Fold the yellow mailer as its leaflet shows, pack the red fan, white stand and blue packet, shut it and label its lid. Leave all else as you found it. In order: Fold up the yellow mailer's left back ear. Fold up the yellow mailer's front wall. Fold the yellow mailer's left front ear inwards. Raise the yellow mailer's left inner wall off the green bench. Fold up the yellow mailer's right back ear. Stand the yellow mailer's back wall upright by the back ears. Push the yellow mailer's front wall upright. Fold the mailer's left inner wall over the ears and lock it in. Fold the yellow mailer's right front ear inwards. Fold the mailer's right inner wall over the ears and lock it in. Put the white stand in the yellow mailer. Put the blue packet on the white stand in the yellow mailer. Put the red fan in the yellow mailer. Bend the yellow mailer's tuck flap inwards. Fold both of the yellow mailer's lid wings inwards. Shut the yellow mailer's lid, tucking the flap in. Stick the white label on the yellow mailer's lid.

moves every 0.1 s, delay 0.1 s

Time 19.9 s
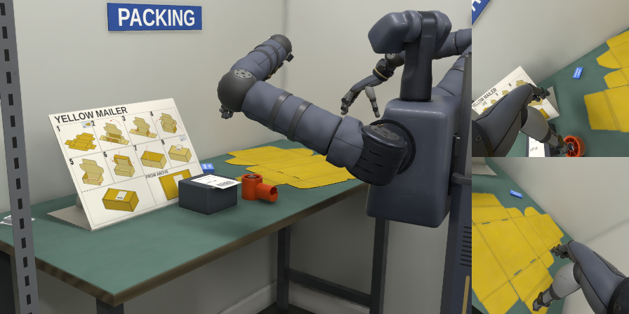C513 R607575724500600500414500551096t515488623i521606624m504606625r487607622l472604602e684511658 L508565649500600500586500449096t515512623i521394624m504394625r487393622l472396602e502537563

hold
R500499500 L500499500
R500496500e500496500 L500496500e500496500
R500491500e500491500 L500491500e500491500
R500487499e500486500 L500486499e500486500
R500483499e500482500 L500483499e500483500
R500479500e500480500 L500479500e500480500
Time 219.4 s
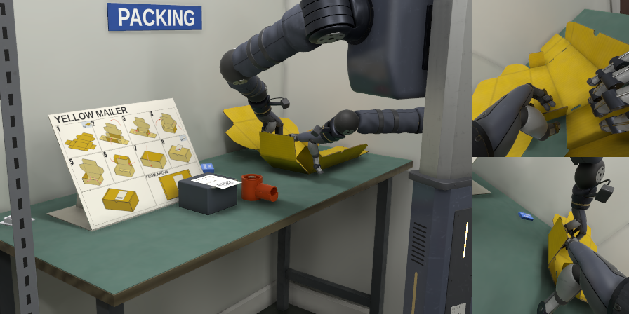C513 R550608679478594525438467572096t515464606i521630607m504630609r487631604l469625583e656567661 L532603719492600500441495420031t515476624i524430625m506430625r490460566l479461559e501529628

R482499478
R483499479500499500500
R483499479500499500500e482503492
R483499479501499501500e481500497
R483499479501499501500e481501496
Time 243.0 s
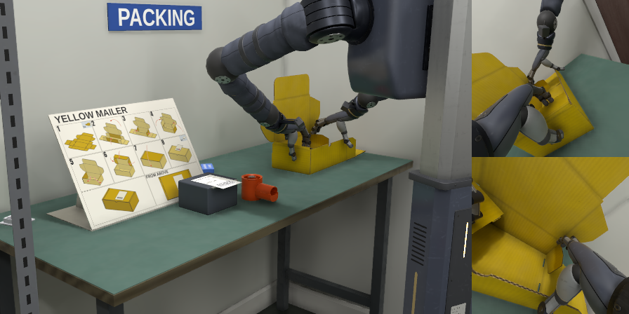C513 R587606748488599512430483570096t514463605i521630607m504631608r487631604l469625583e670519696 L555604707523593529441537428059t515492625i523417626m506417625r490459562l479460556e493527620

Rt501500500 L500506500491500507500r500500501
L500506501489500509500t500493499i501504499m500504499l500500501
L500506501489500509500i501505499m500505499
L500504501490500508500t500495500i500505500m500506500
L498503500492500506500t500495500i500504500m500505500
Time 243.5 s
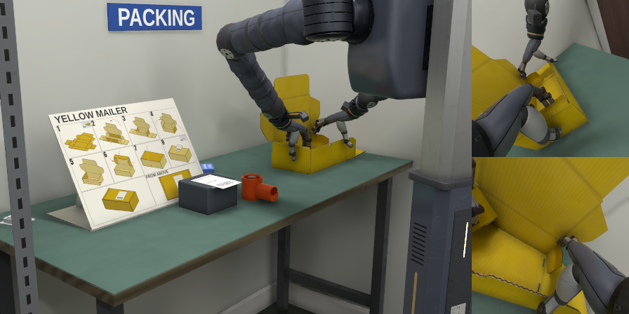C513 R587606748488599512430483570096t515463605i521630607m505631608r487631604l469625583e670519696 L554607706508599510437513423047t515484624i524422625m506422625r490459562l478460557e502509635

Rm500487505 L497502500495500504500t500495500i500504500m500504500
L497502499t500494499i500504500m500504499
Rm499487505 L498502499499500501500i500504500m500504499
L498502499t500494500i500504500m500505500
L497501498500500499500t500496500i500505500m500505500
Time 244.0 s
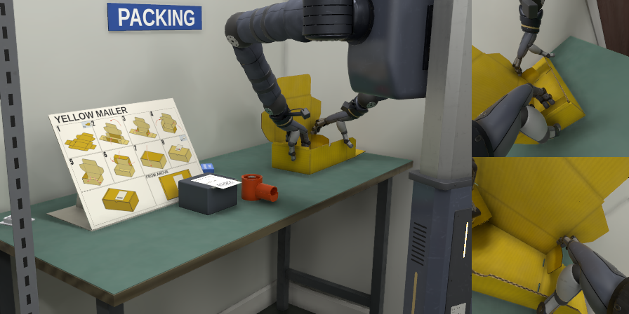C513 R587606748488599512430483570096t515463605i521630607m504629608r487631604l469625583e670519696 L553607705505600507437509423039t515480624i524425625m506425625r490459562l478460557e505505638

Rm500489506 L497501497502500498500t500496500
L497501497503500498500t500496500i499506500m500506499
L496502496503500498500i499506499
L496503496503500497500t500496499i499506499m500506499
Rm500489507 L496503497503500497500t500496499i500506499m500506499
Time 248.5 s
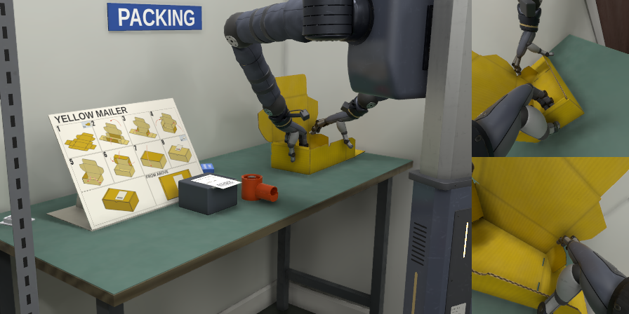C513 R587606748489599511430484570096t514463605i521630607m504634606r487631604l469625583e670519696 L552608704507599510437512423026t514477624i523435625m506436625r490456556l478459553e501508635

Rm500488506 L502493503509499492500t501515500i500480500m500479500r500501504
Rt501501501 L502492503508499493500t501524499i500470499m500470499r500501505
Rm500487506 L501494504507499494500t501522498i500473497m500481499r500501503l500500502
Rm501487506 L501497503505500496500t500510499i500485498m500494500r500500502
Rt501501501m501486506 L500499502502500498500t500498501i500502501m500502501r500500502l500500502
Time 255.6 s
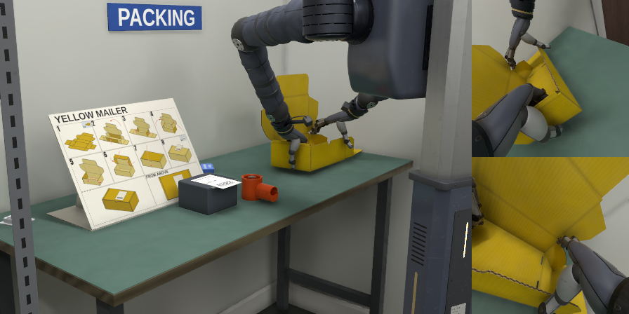C513 R587606748488599512430483569096t513464606i521630607m503630608r487631604l469625583e670519696 L553614704503600504440505420039t517484624i522426625m508434627r488424621l473409609e508508639

Li499494501m498490498l500499500
Rt502500500 Lt498497500i499499500m496501498l500503501
Rm500487507 L500500500500500499500t500483498i500510499m498512498r500502500l500512501
Lt503468491i500520496m499517496r500504500l500520501
Lt505455482i500525493m501519494r500507499l499517499
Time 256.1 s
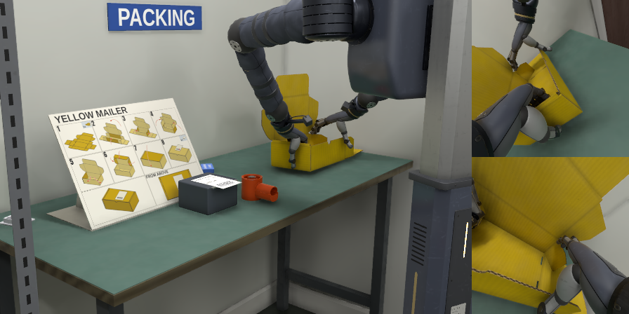C513 R587606748488599512430483570096t515464606i521630607m503630608r487631604l469625583e670519696 L553614704504600505440506420037t515480624i521426625m504430626r488422622l473422610e507509638

L500498502t504461486i500519495m501515495r500507499
Rt501500500m501486507 Lt502473492i500513497m500511497r500504500l500505500
Lt501480495i499511498m500513496l500502500
L500498502t503467487i499518495m500516494r500505499l500502500
Rm501486506 Lt504462484i499520494r500506499l500502500
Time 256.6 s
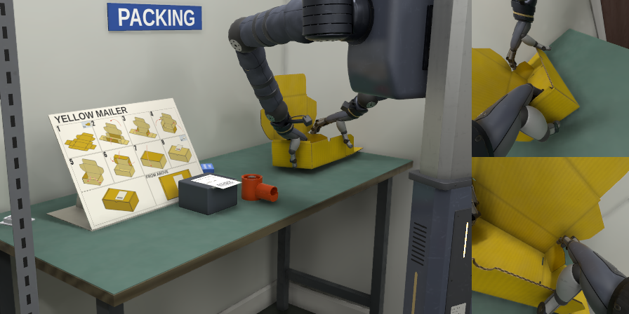C513 R587606748488599512430483570096t515464606i521630607m503631608r487631604l469625583e670519696 L553614704504600504440505420028t516475623i521431625m505433626r487426621l472431609e507508639

L499499501t504462483m500516493
L498499500l500502500
L498499499l501503500
L498499498t504464484m500514495r500505499
L498500498
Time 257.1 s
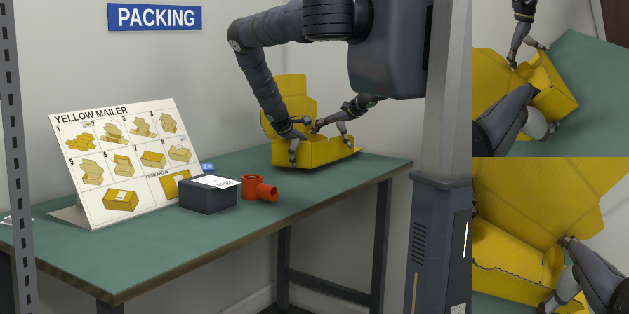C513 R587605748488599512430483570096t516464606i521630607m504630608r487631604l469625583e670519696 L552613703504600505440506420025t516472623i520432625m504433626r487429621l473433609e506508638

Rm501486506 L498500498
Lt504466485i500519493m501515494l499501500
L499500499t504463483i500522492m501523491r501504499l500503499
Rt499501500 L499500500
Lt502467484i499516494m501517494r500503500
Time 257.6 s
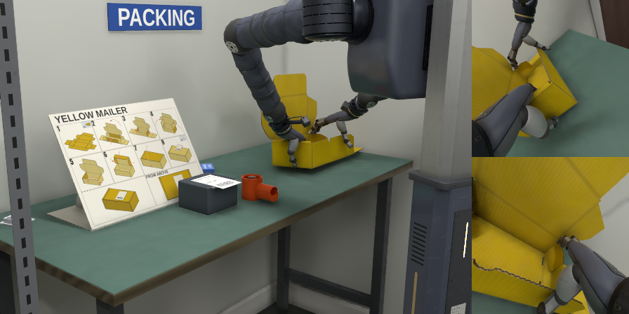C513 R587605748488599512430483570096t515463606i521630607m505630608r487631604l469625583e670519696 L551614702504600505440507420008t517465622i521441622m504441624r488435620l473437608e504509637

hold
Rm499487507 L500499501t502466483i499515495m501516494r500502500
Lt502466482i500515494r500503500
Lt502465482i500516494m499517493
hold
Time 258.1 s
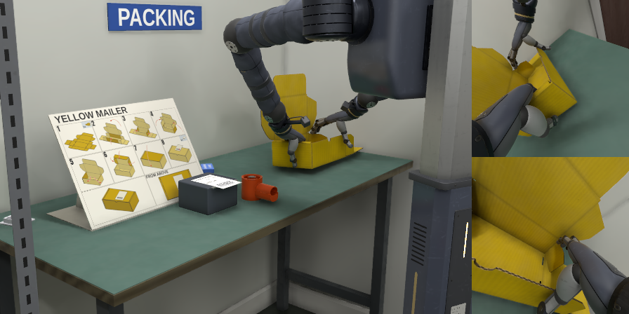C513 R587606748488599512430483570096t515464606i521630607m504630608r487631604l469625583e670519696 L551614702504600506440507420003t516463622i521445623m504445624r488439620l473437608e504509637

Lt503465481i499514494m501516493r500503500
Lt503467484i499513494
Rt501500501 L501502501501499500500t501484494i500506498m502507497r501501500
L502506499501498499500t499500500i501500500m499500500r500498500
L502509498501498499500t500501500i501498500m499498500r500496500l500498500
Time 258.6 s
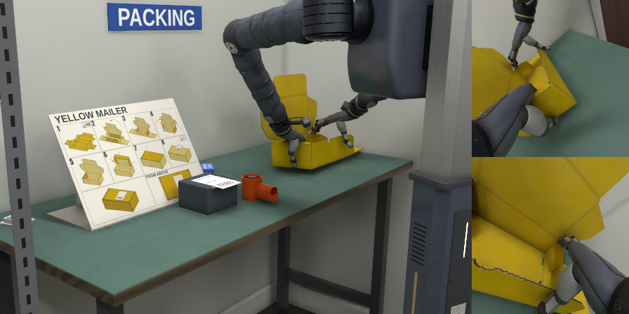C513 R587605748488599512430483570096t515464606i521630607m503629609r487631604l469625583e671519696 L552614701505600507441508420005t515465623i520444623m502445625r488440620l473437608e503511636

Rm501488506 L501511499501499499500t500502499i501497500m499497499r500495500l500496500
L501508500502500498500t500503499i500497500m499497499r500495500l500495500
Rm501491505 L500502501504500496500t500509500i500489501m499486499r500493501l500490501
Rm501492505 L500499502506500496500t501520501i500476501m501479499r500487501l500485501
Rt499500499m501492505 L500499502505500496500t501525501i501465500m501474499r500481502l499478499
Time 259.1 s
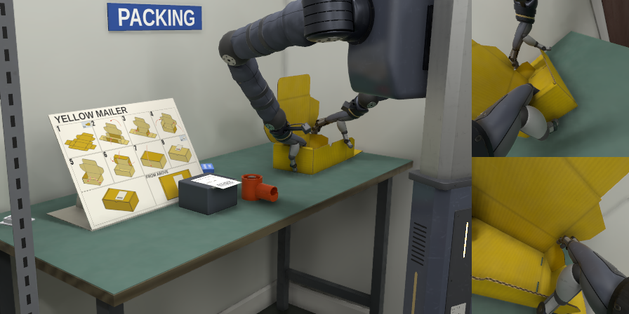C513 R587605748488599512431483570096t516464607i521630607m504628609r487631604l469625583e671519696 L552616702509599513442516420033t515477623i520429625m501429624r487429621l473424610e499519630

Rm500492505 L501499502504500497500t500523501i501465498m503470498r500476501l500479497
L501499503503500497500i500487499m502484500r501480500l500489498
L502499503504500497500t500507500i500503501m502495501r501483498
Rm500490505 L500499502505500496500t500504500m501503502r501489498
L500499502505500496500i500504501r500498499
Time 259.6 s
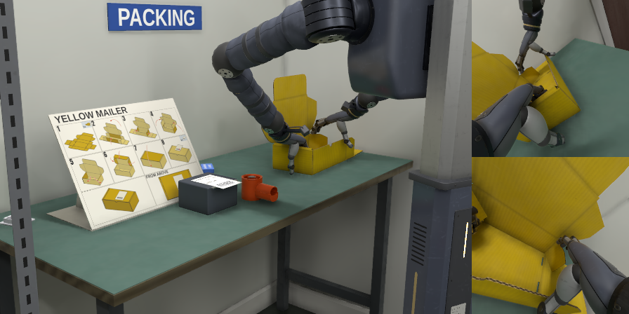C513 R587606748488599512430483570096t515463605i521630607m504631608r487631604l469625583e671519696 L553615703515597521443526422081t515500624i521404625m504404625r488398621l472405607e495526623

Rt500501501m500490505 L500499502504500497500i500503500m500503500r500507501
L500499502504500497500i500502500m500502500r500509501
L500498502504500497500t500499500m500501500
Rt501501501 L500496502504500496500t500499500
Rm499489505 L501495502505500496500t500499500
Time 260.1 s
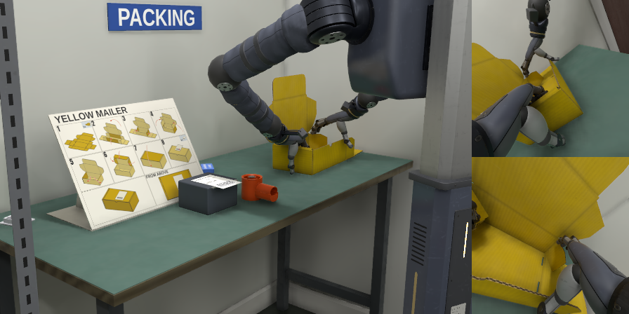C513 R587606748488599512430484570096t515463606i521630607m504632608r487631604l469625583e670519696 L554613703521594528445535424079t515501624i521407625m504407625r488406622l473406607e494533617

Rm499488505 L500495501505500496500
L500493501506500496500
L500491501506500496500
L500489501505500496500
L500488501505500496500
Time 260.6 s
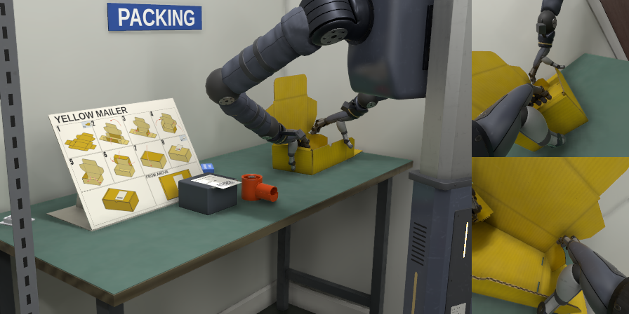C513 R587606748488599511430484570096t515464606i521630607m504630607r487631604l469625583e670519696 L554608704527588538448547429078t515500624i521407625m504407625r488406622l473406607e492541608

Rm500489506 L499488501504500497500
L500487502504500497500
Rt500500501 L500487502504500497500
L500491502t500498500
hold
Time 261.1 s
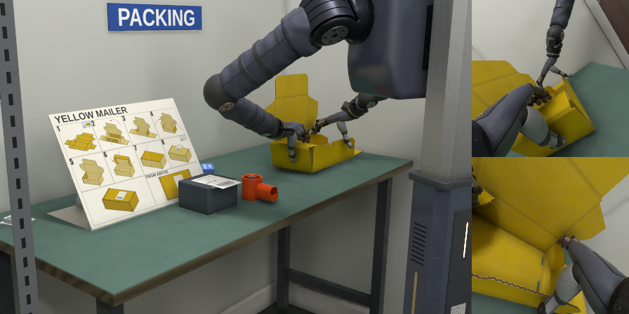C513 R587606748488599511430484570096t515464607i521630607m503630607r487631604l469625583e670519696 L554601704531584544450554432080t515502624i521407625m504407625r488406622l473406607e491543604

L500500502500500499500
Rt500501500 L501501501t500497500
Rm501489507 Lt500496501
hold
Rt501500500
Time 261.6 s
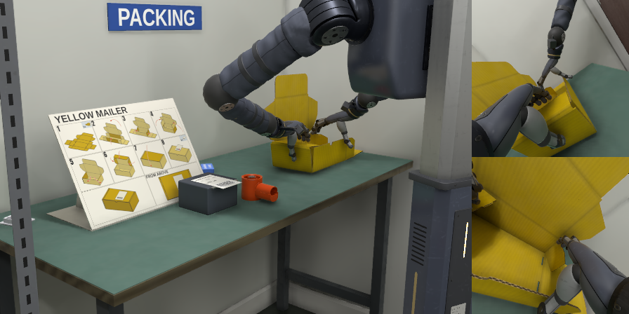C513 R587606748488599512430484570096t514464606i521630607m503631608r487631604l469625583e670519696 L554601704532584544451555432079t515501624i521407625m504407625r488406622l473406607e491543604

hold
Rm502487506 Lt501497500
Lt500499500i500499500
Lt500501500i500497500m500499500r499502500
Rt501500500 Lt500505500i501493500m501495500r500521496l501509503
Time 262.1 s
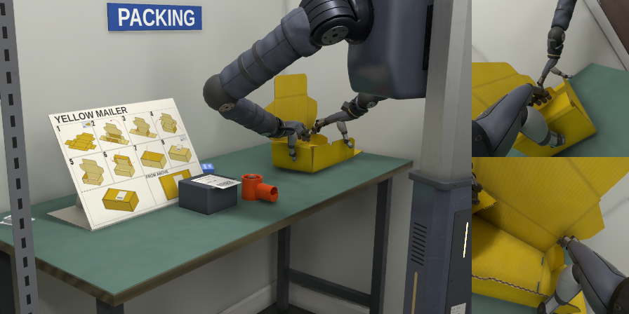C513 R587606748488599512431483570096t515464606i521630607m505631608r487631604l469625583e670519696 L554601704532584544451555432081t515502624i521405625m504406625r488408621l473406607e491543604

Lt500509499i502493500m501491500r501542481l504536499
Lt500509499i502494500m502489500r502547457l507554477
Rm500488506 Li502494499r502529452l504540455
Li501496499m501496500r501509468l501515459
Rm499488506 Lt501500500l500500477
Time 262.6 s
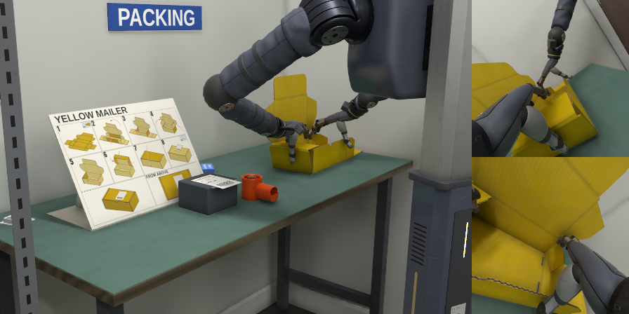C513 R587606748488599512430483570096t516464606i521630607m505630608r487631604l469625583e671519696 L554601704532584544451555432096t515512623i524395624m506394626r490460568l478461565e491543604

Ll501500494
Lr500500498l501500498
Lr500500499l500500498
Rt499500500 Ll500500498
hold
Rm499488507
hold
